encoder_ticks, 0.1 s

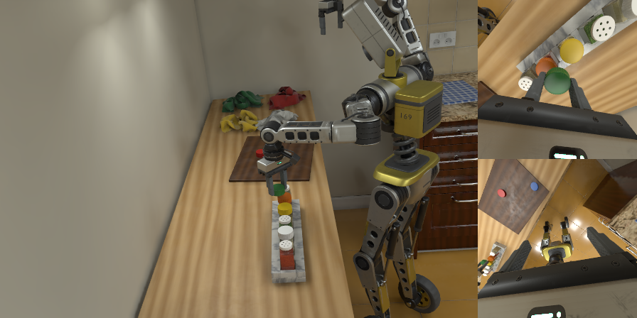R joints 155 10 -124 55 151 -115 39, 391 -104 519, 0 0 -100, 0 -100 0, 110. L joints 76 134 -79 107 -80 88 146, 113 593 162, 0 -1 -100, 13 99 -1, 45. Torso joints 474. Base. Camera -858 1551 974, 69 -57 -45, -68 -72 -13
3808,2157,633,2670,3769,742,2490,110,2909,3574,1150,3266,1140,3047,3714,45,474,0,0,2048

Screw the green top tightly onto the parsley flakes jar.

3808,2156,633,2667,3769,741,2490,110,2904,3608,1126,3167,1143,3044,3790,35,473,0,0,2048
